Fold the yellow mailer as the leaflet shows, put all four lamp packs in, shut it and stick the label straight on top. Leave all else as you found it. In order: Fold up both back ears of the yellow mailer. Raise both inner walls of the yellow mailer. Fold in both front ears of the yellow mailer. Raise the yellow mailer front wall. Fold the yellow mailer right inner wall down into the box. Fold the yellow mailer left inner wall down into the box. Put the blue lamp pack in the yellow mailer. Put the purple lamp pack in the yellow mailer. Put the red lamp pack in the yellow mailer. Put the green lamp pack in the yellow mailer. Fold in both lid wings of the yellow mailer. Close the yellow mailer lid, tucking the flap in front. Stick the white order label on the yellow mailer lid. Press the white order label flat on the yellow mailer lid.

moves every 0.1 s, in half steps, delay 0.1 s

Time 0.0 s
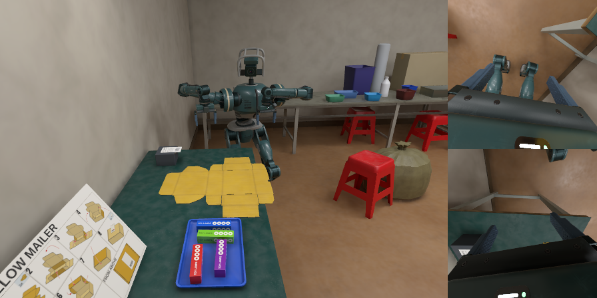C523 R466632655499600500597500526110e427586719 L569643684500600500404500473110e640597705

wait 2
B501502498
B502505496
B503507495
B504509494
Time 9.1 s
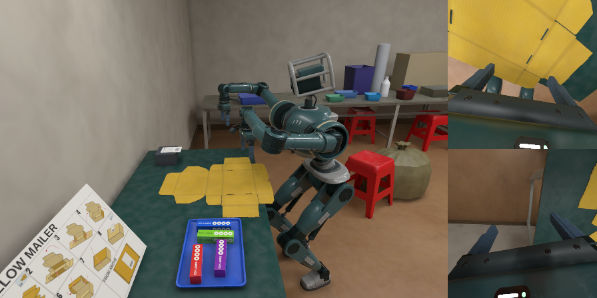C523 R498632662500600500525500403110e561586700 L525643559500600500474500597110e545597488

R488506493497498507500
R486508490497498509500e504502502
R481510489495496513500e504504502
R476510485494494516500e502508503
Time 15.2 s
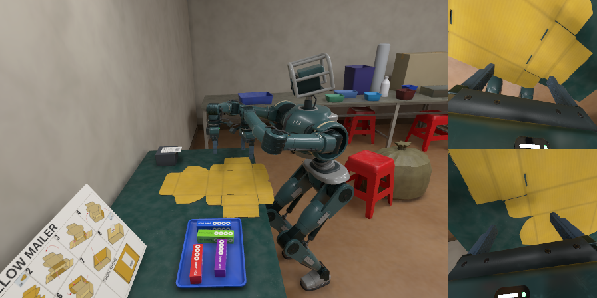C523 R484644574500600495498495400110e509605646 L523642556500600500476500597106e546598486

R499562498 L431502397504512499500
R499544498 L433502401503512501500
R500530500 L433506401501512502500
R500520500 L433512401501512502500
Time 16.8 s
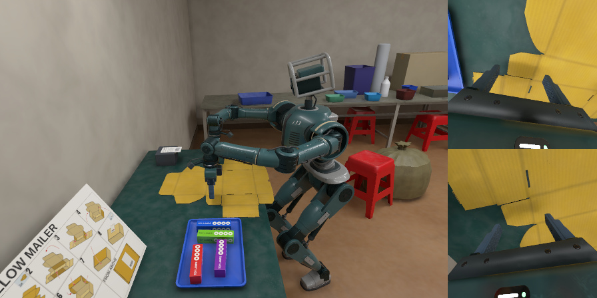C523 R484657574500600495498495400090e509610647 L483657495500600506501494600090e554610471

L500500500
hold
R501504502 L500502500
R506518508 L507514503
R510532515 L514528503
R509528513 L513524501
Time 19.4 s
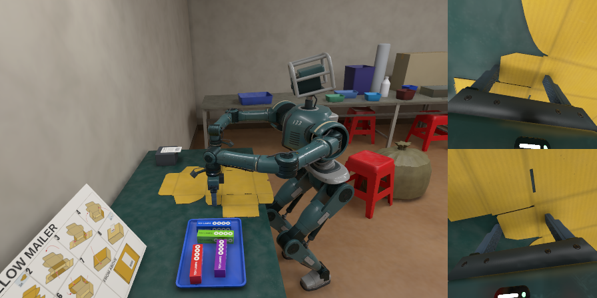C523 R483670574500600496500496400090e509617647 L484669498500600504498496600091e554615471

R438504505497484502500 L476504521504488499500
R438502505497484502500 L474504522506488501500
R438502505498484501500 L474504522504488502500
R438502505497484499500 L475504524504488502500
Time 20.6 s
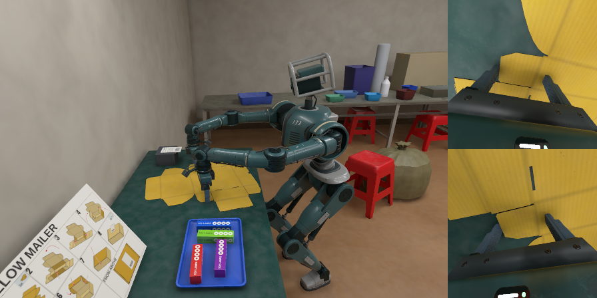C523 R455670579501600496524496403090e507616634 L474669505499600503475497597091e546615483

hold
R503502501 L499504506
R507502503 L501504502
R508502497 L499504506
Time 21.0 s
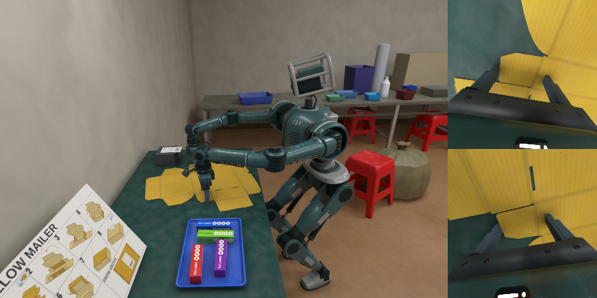C523 R455670579501600496524496403090e507616634 L474669505499600503476497597090e546615483

R506502491 L497504509
R504500488 L496502512
R504498488 L497498514
R505492487 L496494515
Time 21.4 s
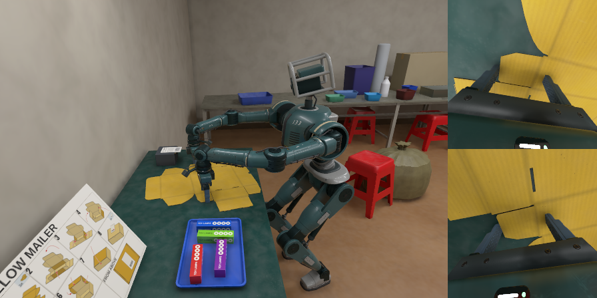C523 R455670579500600496524496403091e507616635 L474669505499600503475497597091e546615483

R505486487 L497488517
R506484484 L498484518
R507484481 L496482519
R505480479 L495480521
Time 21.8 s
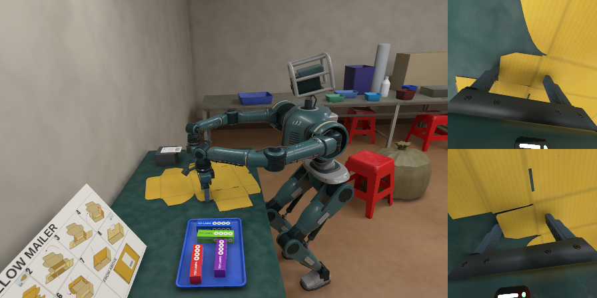C523 R455668578500600497523497403092e507614634 L473667505499600503475497597091e546614483

R507480481 L496480519
R502488499 L501488502506502501500
R496500519 L505500482
R493520526 L507520474
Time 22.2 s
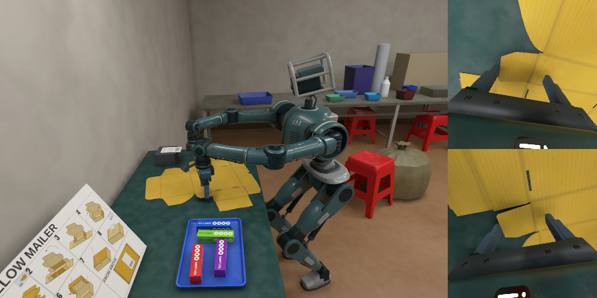C523 R455665579501600496524496403090e507613636 L474664505499600504476496597090e546613482

R495532518 L505532482
R499528496 L498528504
R506514477 L494512523
R508502476 L495502528
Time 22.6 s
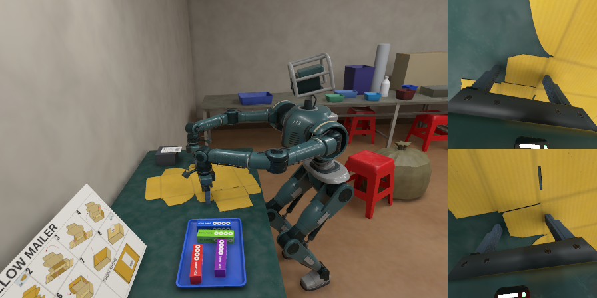C523 R455670581501600495524495403090e507616637 L474669502499600505476495597090e547615481

R504498481 L495500521
R503488483492500498500 L495490518508500502500
R505474482483500497500 L496476519515502504500
R507462478474498493500 L496464522527502508500
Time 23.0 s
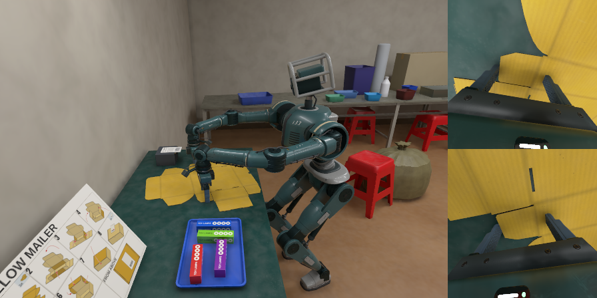C523 R455669579501600495523495403092e507616635 L473669505499600505475495597091e546615483

R509458474466498492500 L495458528537502509500
R512454468457498490500 L492454534543502510500
R513454462453496488490 L492452542547502512490
R514462457456496489500 L489462548544502511500
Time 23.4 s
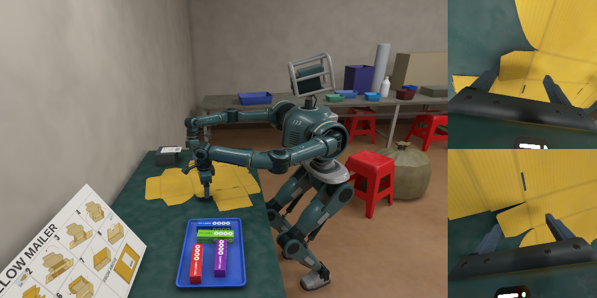C523 R455660577505597475522474406092e508615641 L473659506494597525476474594092e549614478

R508470468463500491484 L490470538537500509482
R507474471468500492500 L492474532532500508500
R508484468476500492484 L494486531526500507484
R508502466482500495500 L491500533518500505500
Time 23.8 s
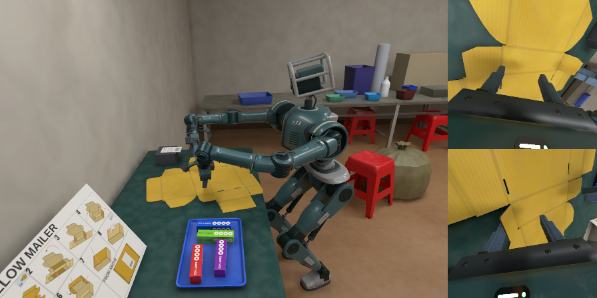C523 R458653568513584447520446418066e508619644 L471652516487584552480446582066e551618476

R508514466489500498485 L492514534511500502485
R508526468494500499500 L492526532506500501500
R507536471498500501493 L493538526503500501493
R505544479503500501500 L496542519497500499500
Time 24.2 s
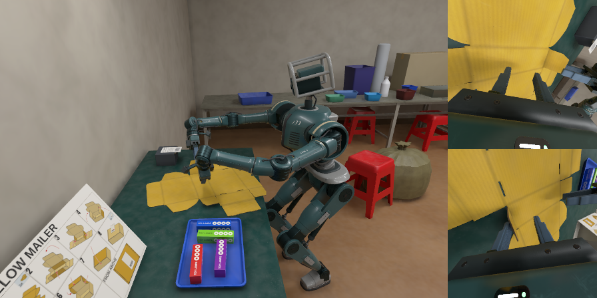C523 R460655562514580442519440422047e508622642 L469655522486580558481440578046e550621477

R503544486507500500500 L497542514492500498500
R502534492506500501500 L498532508
R501522494 L498522504
hold
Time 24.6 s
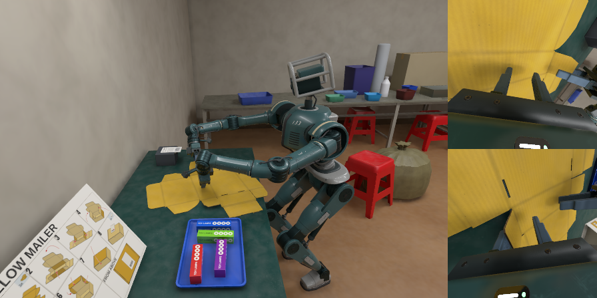C523 R460664558514582444520443420042e508625639 L469663525487582556481443580042e549624480

hold
R500500500 L500502500
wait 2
R498492504500492500500 L500508500
R496482508500486500500 L500514500
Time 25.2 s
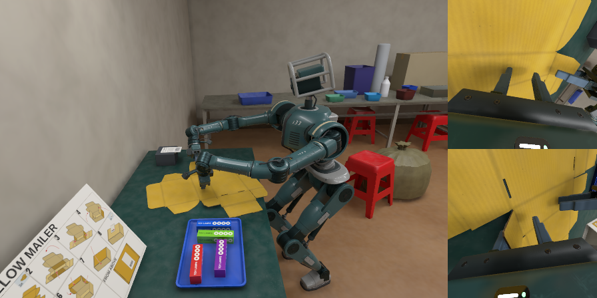C523 R461665558514582444521443421042e508626638 L468664525486582556481443580042e549625480

R493472512503490501500 L500514500
R493468514
R496466508504498502500
R501470497504500502500
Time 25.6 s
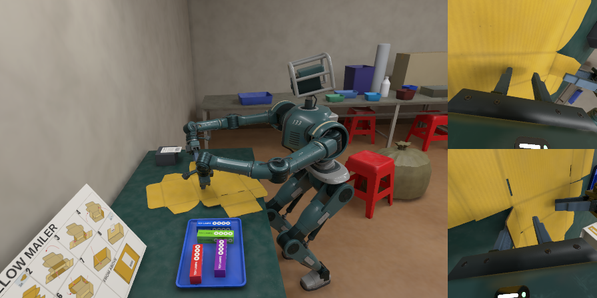C523 R460660560517583446526444422042e508622637 L468665525486582556481443580041e549625480

R507476478500500500500
R510486464495500496500
R513498458492500496500
R513510455491500497500
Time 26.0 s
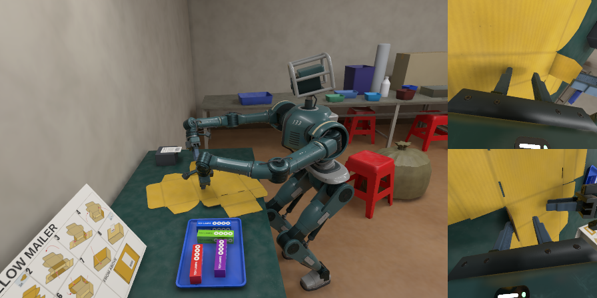C523 R461654557517582446526443422042e508620635 L468665525486582556481443580041e549625480

R513522458
R510530462e501508480
R507538471504500502500
R505540482507500503500
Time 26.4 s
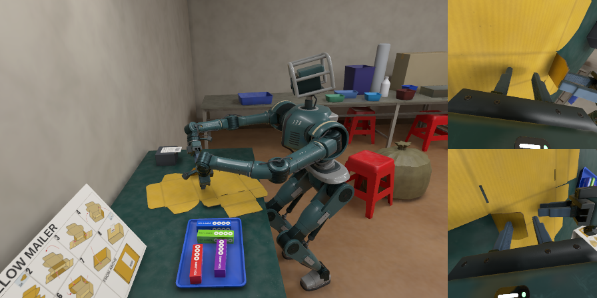C523 R464658548518580443525440424042e508622630 L468665525486582556481443580041e549625480

R502534489
R501524494 L501508497499500498540
R499516498 L508480483493498497540
R498512501 L516454460484496494540
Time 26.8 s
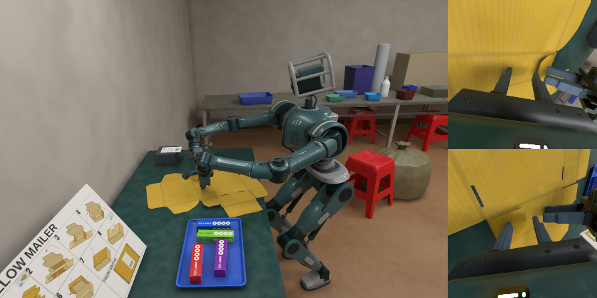C523 R465665545517582445526442422042e508624628 L468664526486582556481442580046e549625480

R498512501 L523444438474494493533
L531458424464492490500
L534484412461492488500
L536504406459494486500
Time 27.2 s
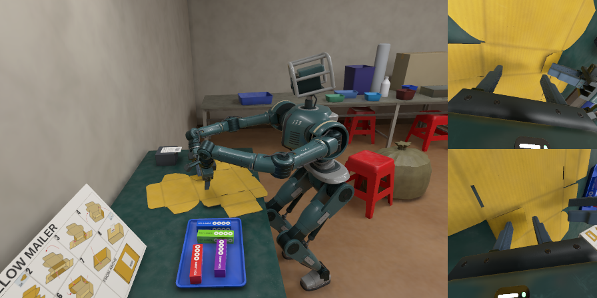C523 R465665545517582445526442422041e508624628 L475654511489593535473463589088e553614473

L530520412462498487500
L523526427469500490500
L516524448477500494500
L509522467485500496500
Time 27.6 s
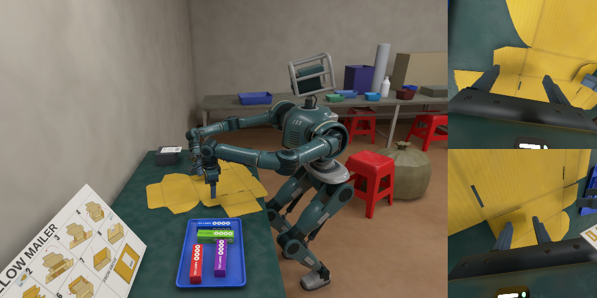C523 R465665545517582445526442422041e508624628 L481658493497599510469489595090e555612470

L504534485493500497500
L501546494
L499542498
L498528501
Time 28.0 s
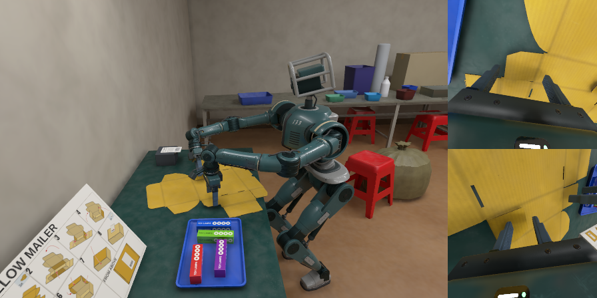C523 R465665545517582445526442422041e508624628 L482666490498600505469494595090e556615469

L498520501
L498516501
hold
hold
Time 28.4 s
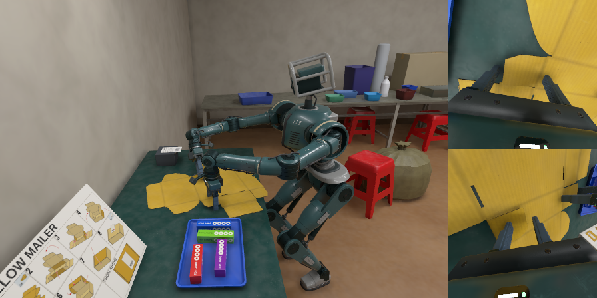C523 R465665545517582445526442422041e508624628 L482669490498600505469495595090e555616470

R499516498 L497506509
R499520498 L495504518
R499520498 L492502524502500499500
L492498520503500501500
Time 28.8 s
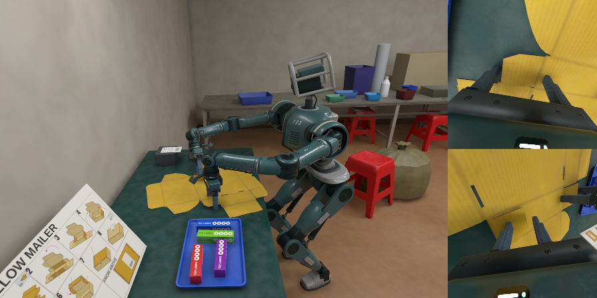C523 R465665545517582445526442422041e508624628 L482669492498600504469495595090e555616470

L494488516508500502500
L492478517515500504500
L492470520524500508500
L491462523535502513500
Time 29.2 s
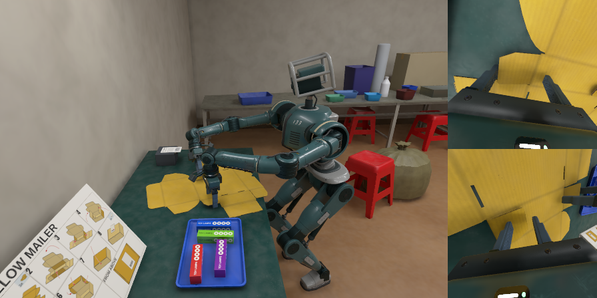C523 R465665545517582445526443422041e508624628 L481666493497600508468492595091e555615470

L490456528541502514500
L488456532542502513491
L487460531539500512500e514504485
R499520498 L489468527536500510484
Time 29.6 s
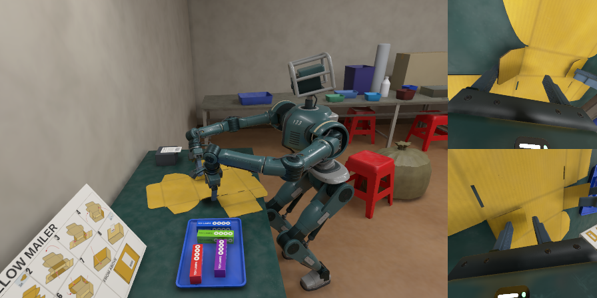C523 R465665545517582445526443422041e508624628 L480656499488592536471462588082e559616466

L490476528530500509500
L488488532524500508484
L486504533518500505500
R499518498 L486516533512500504485
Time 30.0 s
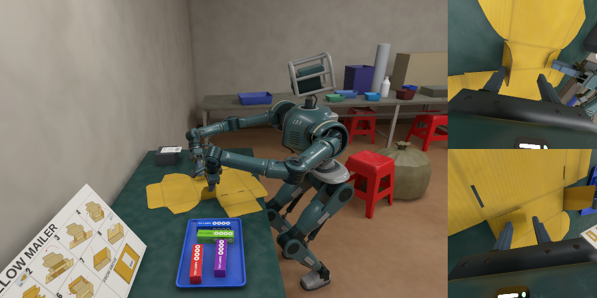C523 R465665545517582445526443422041e508624628 L478651504483583553474444579061e560619465

R499514498 L488530532
R499508498 L489538527500500500493
L493546519496500498500
L495546513494500499500
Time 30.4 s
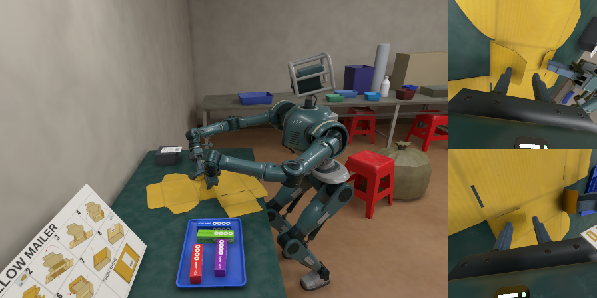C523 R465665545517582445526443422041e508624628 L476657511481580557475440576042e559622467

L496536508494500499500
L497526502
hold
hold
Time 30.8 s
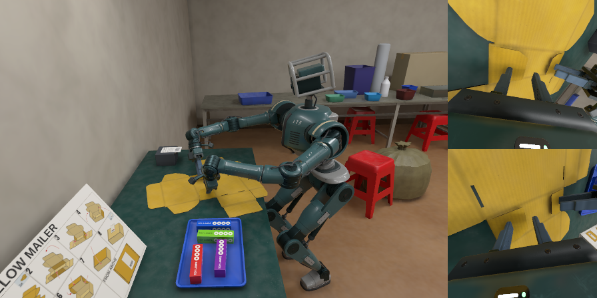C523 R465665545517582445526443422042e508624628 L475663513482582554475443578041e558625468

hold
R498492501504500499500 L498492494496500498500
R496472505508500502505 L500476490492500496505
R495454511516500506500 L503458486485500496500
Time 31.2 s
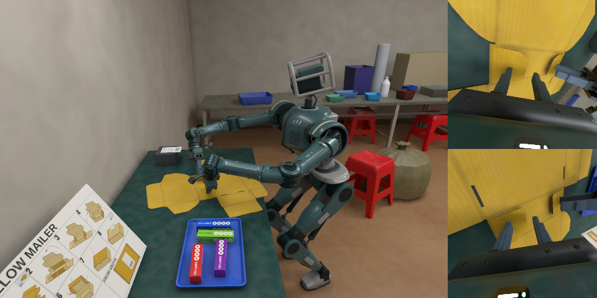C523 R464663545517583448526445421042e508623627 L475662512483583553474445579042e557624469

R497448517523500509513 L504448485477500494512
R495438521528500510500 L507436481472500490500
R496432529528500510535 L513432472470500491535
R505452557527500508500 L537454455473500492500
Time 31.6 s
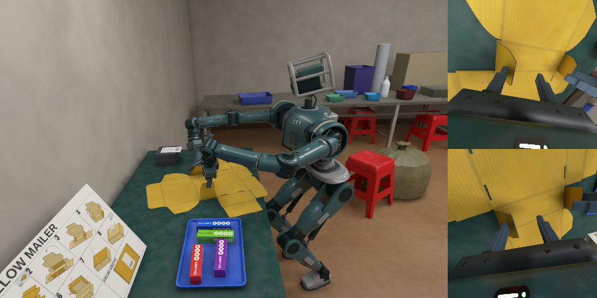C523 R463649550511593465529464411067e508610624 L477648508488593535471464589067e554611471

R515484586524500508500 L562484439476500492500
R520506598522500507500 L572504432478500493500
R522514594519500507500 L574514438481500493500
R524526590518500505500 L573526441483500492500
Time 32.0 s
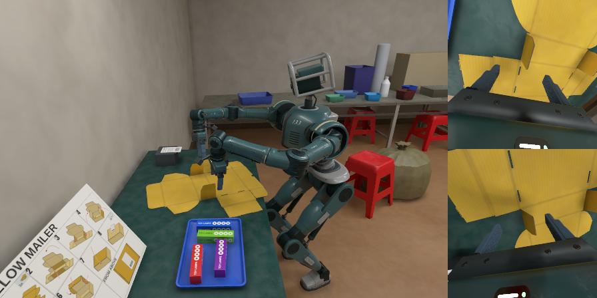C523 R467648567506598480530479407090e507607635 L489647496493598520470479593090e561609464

R526536589514500503500 L571536445486500493500
R527544583511500502500 L569542449489500495500
R525546577511500502500 L568546454491500497500
R523542566510500500500 L558542461492500496500
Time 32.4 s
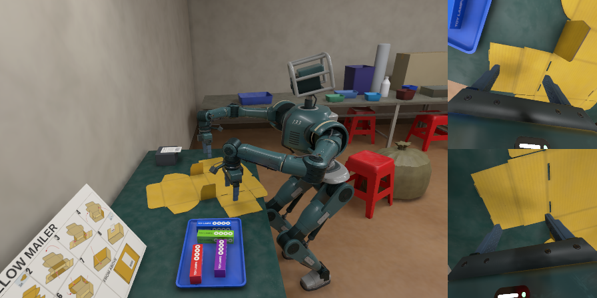C523 R473657588502600491531491405090e511611656 L507656483496600509469491595090e578612452

R519534553507500500500 L546534469493500497500e543506478
R513524537504500502500 L533524478e532500486
R508518523504500502500 L522518485497500499500
R503524512 L509522492
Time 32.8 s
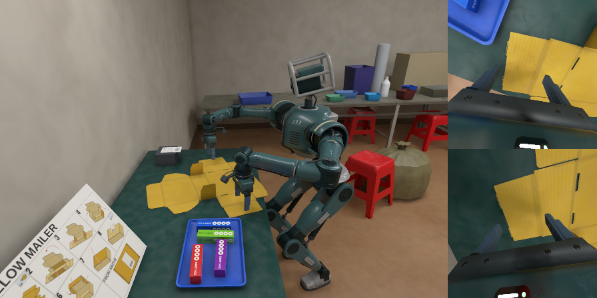C523 R476662597501600495531495405090e514613664 L515662478497600505469494595090e586613448

R501532504 L502530496
R500530500 L500530500
R500522500 L500524500
R499516498 L500518500
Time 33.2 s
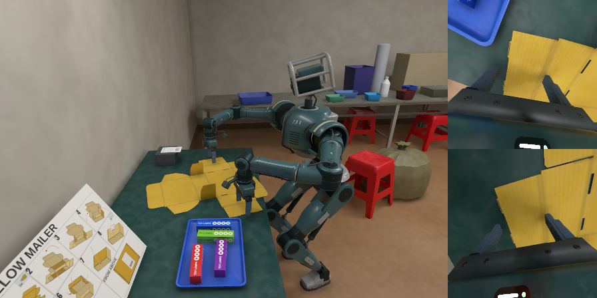C523 R476668597501600495531495405090e515615664 L515667477498600505469495595090e586615448

R500516500 L500516500
hold
L498508501
hold
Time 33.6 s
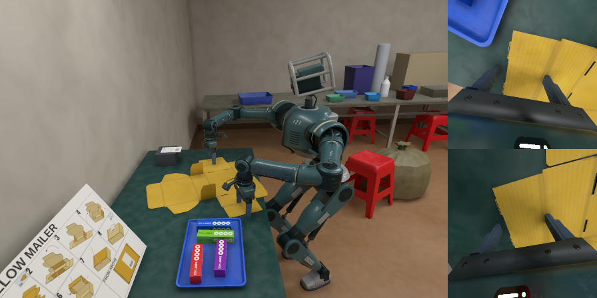C523 R476670597501600496531496405090e515616664 L515669477498600504469495595090e586615448

hold
R503506491 L498506511
R506504484 L495504521
R508502480 L494504523504502499500
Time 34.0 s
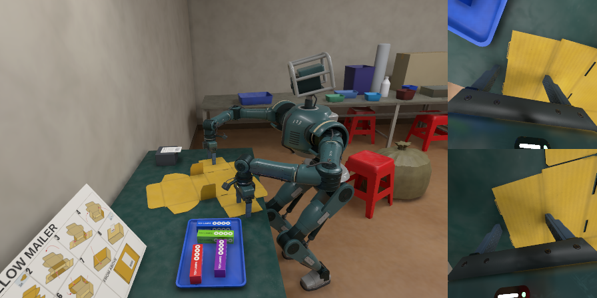C523 R476670597500600496531497405091e514616664 L515669478498600503469496595090e586616448

R506502484 L493504519
R500502500497502499500 L487504521503502501500
R494502516497504499500 L479504526503504501500
R488502532499506498500 L467504534504506502500
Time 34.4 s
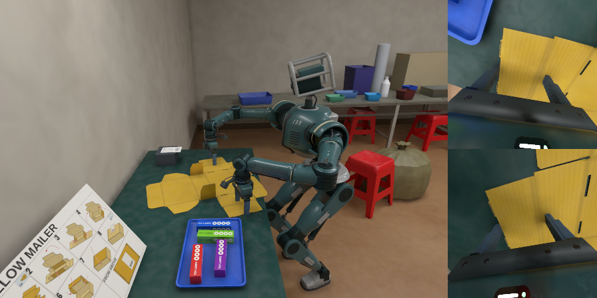C523 R477670596500600496530496405090e514616663 L513669482499600503469497595091e581616450

R488504539499506498500 L459504540504508502500
R489504534 L462504537504508502500
R491504523499504498500 L471504532
R495504511 L481502525
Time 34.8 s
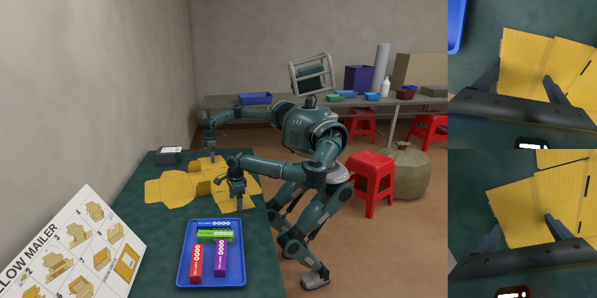C523 R475670602501600496527495404090e516616667 L507669487499600503473497596091e575616453

L488502518506504501500
hold
hold
R502502492 L496504512
R502502489 L498502511
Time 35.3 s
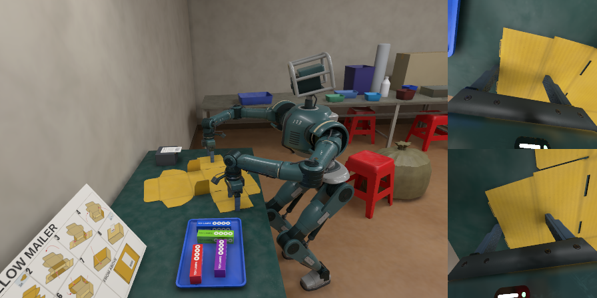C523 R474670604501600496525496403091e516616668 L506669488500600503473497596091e573616455

R502500489 L498500511
R502496489496498501500 L498496511
R502490489 L498490511
R502482489e499486498 L496482512e500500500
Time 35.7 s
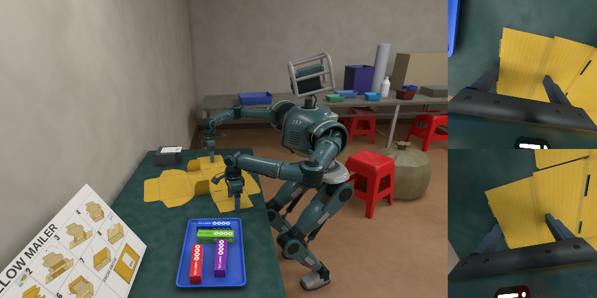C523 R474670604501600496525496403092e516616668 L506669488500600503474497596091e573616454

R503470486492498498500 L496472515509500503500e503490498
R504462481486498497500 L495466518515500504500e508486494
R508458476482498495500 L494456523518502505500
R509456470482498495500 L493454529518502505500
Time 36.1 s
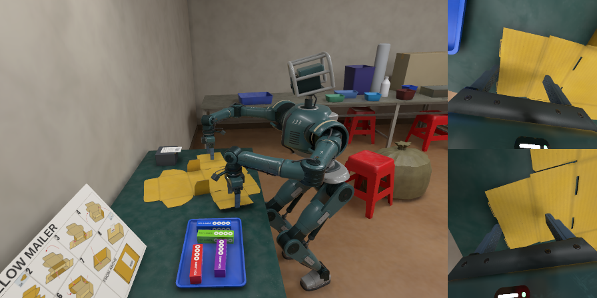C523 R474663603502600492526492404092e517613669 L505663489498600508473491596092e574613454

R510456462486498497500 L491456537515502504500
R513460455489498498500 L489462544
R514470452491498497500 L486472548509502503500
R514482452491500497500 L488482549511500502500
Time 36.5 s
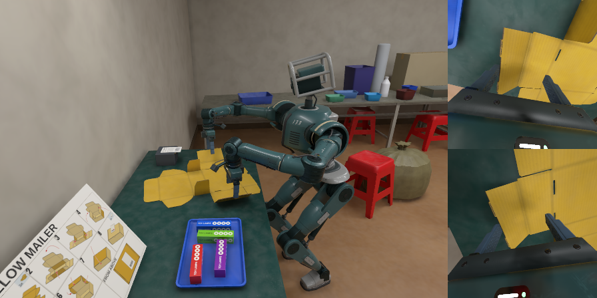C523 R476654598503599486526486404091e516611667 L504654494496599514474486595091e572611455

R514492449491500497500 L488490549511500502500
R514500452491498497500 L489500548510502500500
R513508458 L489508541508502502500
R509514470 L492514532
